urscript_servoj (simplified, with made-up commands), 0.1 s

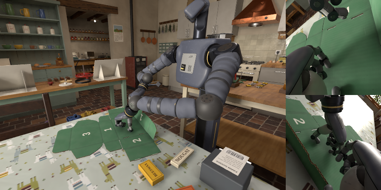R joints 41 42 -70 130 18 -69 52, 430 -55 72, 15 9 -99, 86 48 17, 34, tips 17 13 108, 15 80 110, 6 44 74, -10 40 66, -21 39 60. L joints 56 30 -78 89 67 -46 -11, 526 23 -1, 2 -1 -100, -42 91 -2, 25, tips 16 -19 106, 16 -75 107, 6 -43 74, -10 -40 66, -21 -39 60. Torso joints 652. Base. Camera 699 728 433, -35 -88 -30, -93 37 -1
right: servoj([0.7199, 0.7361, -1.2146, 2.2643, 0.3220, -1.1994, 0.9128])
right: rq_move(164)
right: set_thumb([0.017, 0.013, 0.108])
right: set_index([0.015, 0.080, 0.110])
right: set_middle([0.006, 0.044, 0.074])
right: set_ring([-0.010, 0.040, 0.066])
right: set_little([-0.021, 0.039, 0.060])
left: servoj([0.9774, 0.5312, -1.3569, 1.5561, 1.1776, -0.8077, -0.1930])
left: rq_move(188)
left: set_thumb([0.016, -0.019, 0.106])
left: set_index([0.016, -0.075, 0.107])
left: set_middle([0.006, -0.043, 0.074])
left: set_ring([-0.010, -0.040, 0.066])
left: set_little([-0.021, -0.039, 0.060])
set_torso([0.652])
set_base([0.000, 0.000, 0.0000])

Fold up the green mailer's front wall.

right: servoj([0.7594, 0.7102, -1.1963, 2.1376, 0.3833, -1.1211, 0.8547])
right: rq_move(173)
right: set_thumb([0.014, 0.016, 0.108])
right: set_little([-0.021, 0.039, 0.059])
left: servoj([0.9596, 0.5191, -1.3698, 1.5268, 1.1822, -0.7971, -0.2128])
left: rq_move(171)
left: set_thumb([0.016, -0.017, 0.109])
left: set_index([0.014, -0.083, 0.111])
set_torso([0.650])
set_base([0.000, 0.000, 0.0006])
